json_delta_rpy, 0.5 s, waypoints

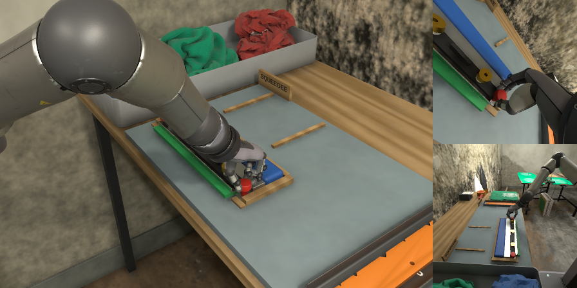R 474 -242 51, 2 -1 -100, 100 0 2, 15, tips 6 22 103, 21 48 104, 4 52 104, -8 36 47. Base. Camera 85 -756 582, 44 69 -57, 83 -55 -3

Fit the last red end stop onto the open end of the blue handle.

{"arm": {"position": {"x": -1.1, "y": -1.7, "z": 4.0}, "rotation": {"roll": 0.1, "pitch": 0.1, "yaw": 0.0}, "grip": 0.01, "thumb": {"thumb_x": 13.4, "thumb_y": 45.3, "thumb_z": -27.4}, "index": {"index_x": -5.4, "index_y": -21.5, "index_z": -11.8}, "middle": {"middle_x": -0.2, "middle_y": -23.2, "middle_z": -12.6}, "ring": {"ring_x": 0.0, "ring_y": -0.5, "ring_z": 0.6}}, "base": {"forward": 0.2, "left": -0.2, "turn_left": 0.0}}
